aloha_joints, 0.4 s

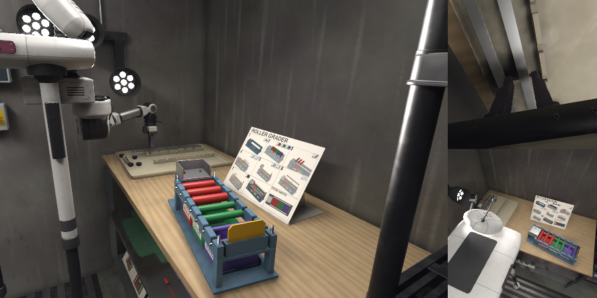R joints -89 78 76 75 105 100 19, 613 486 65, 1 -1 -100, -4 -100 1, 29. Torso joints 637. Base. Camera 97 -1164 516, 51 82 -27, 85 -52 4
[-1.553, 1.361, 1.318, 1.315, 1.834, 1.751, 0.328, 0.27, 0.637, 0.000, 0.000, 0.000]

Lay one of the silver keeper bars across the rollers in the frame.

[-1.314, 1.406, 1.321, 1.031, 1.833, 1.693, 0.359, 0.27, 0.637, 0.000, 0.000, 0.000]
